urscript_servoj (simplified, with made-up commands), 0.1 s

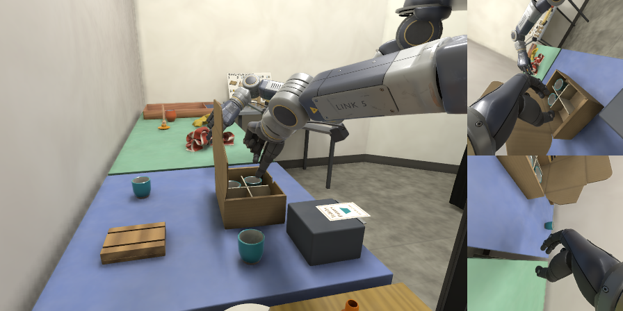R joints 18 46 -6 53 52 -74 -116, 681 -223 114, 62 0 -79, 4 100 3, 36, tips 15 21 124, 24 72 125, 6 72 125, -10 40 66, -21 40 60. L joints 63 77 -107 103 109 -29 -67, 471 116 145, 35 -18 -92, -13 96 -24, 37, tips 15 -21 125, 23 -73 126, 7 -72 125, -10 -40 66, -22 -39 60. Torso joints 579. Base. Camera 398 721 374, 21 -93 -32, -98 -21 -1
right: servoj([0.3121, 0.8033, -0.1093, 0.9297, 0.8989, -1.2969, -2.0320])
right: rq_move(159)
right: set_thumb([0.015, 0.021, 0.124])
right: set_index([0.024, 0.072, 0.125])
right: set_middle([0.006, 0.072, 0.125])
right: set_ring([-0.010, 0.040, 0.066])
right: set_little([-0.021, 0.040, 0.060])
left: servoj([1.1020, 1.3447, -1.8716, 1.7902, 1.8952, -0.5057, -1.1702])
left: rq_move(158)
left: set_thumb([0.015, -0.021, 0.125])
left: set_index([0.023, -0.073, 0.126])
left: set_middle([0.007, -0.072, 0.125])
left: set_ring([-0.010, -0.040, 0.066])
left: set_little([-0.022, -0.039, 0.060])
set_torso([0.579])
set_base([0.000, 0.000, 0.0000])

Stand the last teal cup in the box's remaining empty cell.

right: servoj([0.3123, 0.8028, -0.1093, 0.9308, 0.8988, -1.2972, -2.0318])
right: rq_move(158)
right: set_index([0.024, 0.072, 0.126])
left: servoj([1.1029, 1.3458, -1.8717, 1.7921, 1.8948, -0.5053, -1.1681])
left: set_middle([0.007, -0.073, 0.125])
left: set_little([-0.021, -0.039, 0.060])
set_base([0.000, 0.000, 0.0011])
